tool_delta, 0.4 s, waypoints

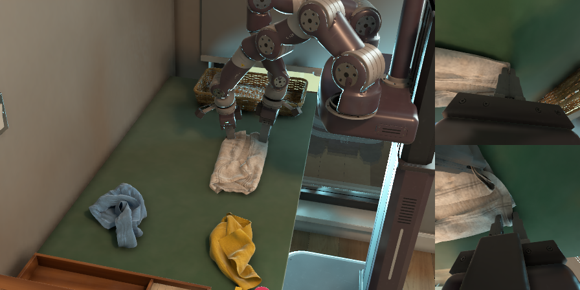R 179 949 1585, -14 99 -1, 28 4 96, 23. L 66 943 1586, 17 95 27, -3 -27 96, 4. Base. Camera 1744, 1 53 85, 100 -2 0

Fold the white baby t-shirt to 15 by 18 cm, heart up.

R500496503500500500488 L500500500500500500496 B500500500
